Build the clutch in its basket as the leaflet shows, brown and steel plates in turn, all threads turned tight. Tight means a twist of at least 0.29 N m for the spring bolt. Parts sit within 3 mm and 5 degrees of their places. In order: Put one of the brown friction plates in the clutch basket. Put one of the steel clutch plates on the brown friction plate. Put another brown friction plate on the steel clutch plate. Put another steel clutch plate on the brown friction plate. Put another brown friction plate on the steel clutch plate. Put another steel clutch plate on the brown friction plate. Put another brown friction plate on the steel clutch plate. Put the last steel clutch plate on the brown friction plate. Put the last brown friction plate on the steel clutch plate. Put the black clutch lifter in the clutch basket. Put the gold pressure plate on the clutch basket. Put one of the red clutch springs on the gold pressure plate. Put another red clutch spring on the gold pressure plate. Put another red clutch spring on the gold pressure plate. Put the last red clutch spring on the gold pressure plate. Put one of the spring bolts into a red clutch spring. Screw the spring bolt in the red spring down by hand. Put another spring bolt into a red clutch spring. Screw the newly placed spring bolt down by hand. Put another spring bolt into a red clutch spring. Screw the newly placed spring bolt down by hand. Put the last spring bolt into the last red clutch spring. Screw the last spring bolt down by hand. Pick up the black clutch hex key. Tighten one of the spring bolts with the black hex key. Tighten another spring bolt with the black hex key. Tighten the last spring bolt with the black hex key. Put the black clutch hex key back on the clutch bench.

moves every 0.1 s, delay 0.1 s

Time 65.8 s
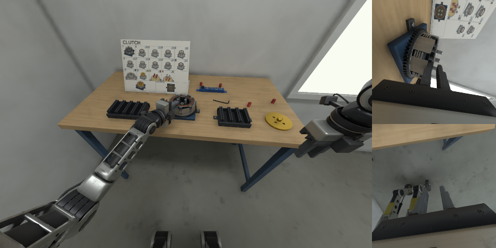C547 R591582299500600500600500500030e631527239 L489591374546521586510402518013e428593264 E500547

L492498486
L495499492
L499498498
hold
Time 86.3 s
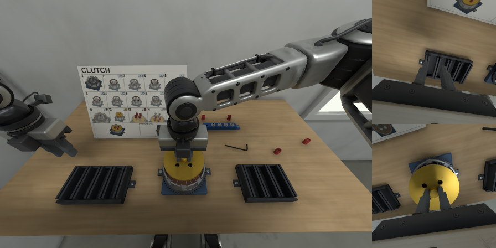C547 R500587297500600500600500501021e569516307 L411582300500600500600500500030e371527240 E500547

R500505500
R501502500
hold
hold
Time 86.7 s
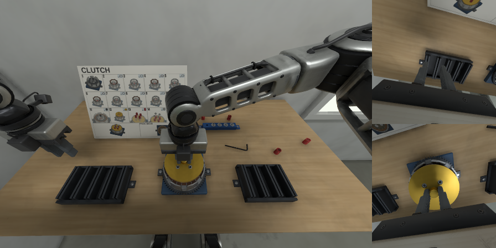C547 R500589297500600500600500501021e569517307 L411582300500600500600500500030e371527240 E500547

hold
R500505500
R500511500
R500514500
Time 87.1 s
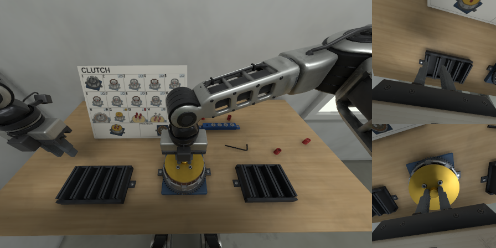C547 R500591297500600500600500501021e569519308 L411582300500600500600500500030e371527240 E500547

R500512500
R500507500
R500503500501500500510
R500501500501500500509
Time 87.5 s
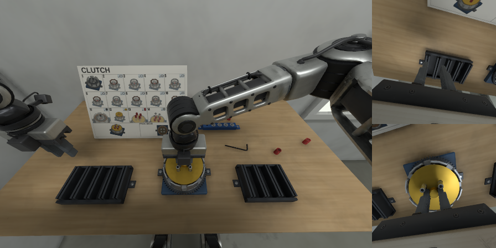C547 R500595297500600500600500501024e569521308 L411582300500600500600500500030e371527240 E500547

R500498500500500500500
R500488500
R500478500
R500474500
